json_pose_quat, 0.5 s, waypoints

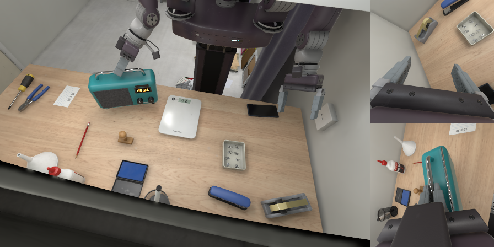R 395 -358 231, 47 -48 -74, -88 -33 -34, 12. L 448 292 229, 65 14 -75, -51 -65 -56, 94. Camera 852 -29 711, -50 -7 -86, -19 98 3
{"right": {"position": [0.395, -0.358, 0.231], "rotation": [0.048, 0.733, -0.576, 0.360], "gripper": 0.012}, "left": {"position": [0.448, 0.292, 0.229], "rotation": [0.203, -0.861, 0.364, -0.290], "gripper": 0.094}}

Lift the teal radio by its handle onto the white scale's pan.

{"right": {"position": [0.418, -0.158, 0.234], "rotation": [0.095, 0.643, -0.675, 0.349], "gripper": 0.000}, "left": {"position": [0.448, 0.293, 0.228], "rotation": [0.202, -0.862, 0.364, -0.291]}}
